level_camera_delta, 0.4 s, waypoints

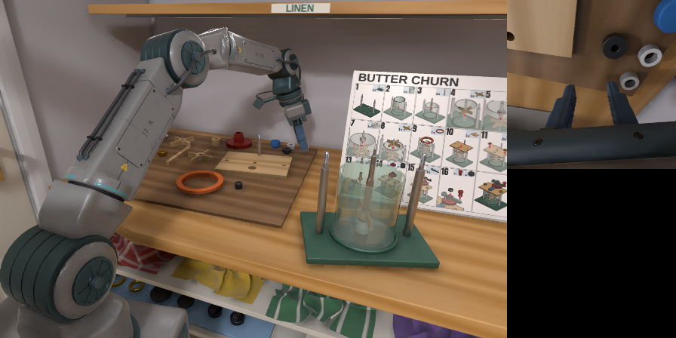R 138 334 916, 30 95 0, -4 1 100, 37. Base. Camera 390, 0 42 91, 100 0 0

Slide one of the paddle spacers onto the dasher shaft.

R508497556501479495500 B500500500
